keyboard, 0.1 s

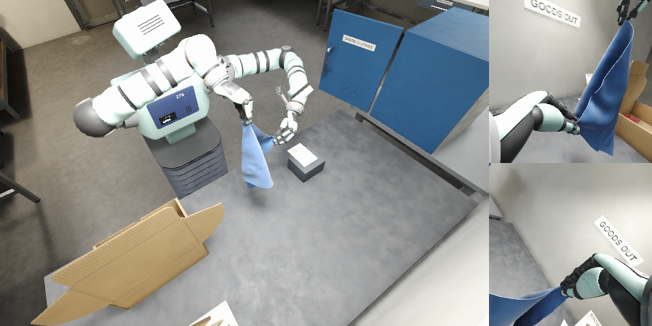R -27 442 479, 18 97 -19, 72 -26 -65, 0, tips 11 35 105, 18 43 106, 3 41 105. L 62 640 587, -73 58 -36, -38 8 92, 0, tips 11 -34 106, 17 -43 106, 3 -41 106. Base. Camera 925, -6 79 61, 100 7 0

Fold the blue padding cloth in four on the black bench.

R> a4 f4 s1 L> d4 r2 w2 l2
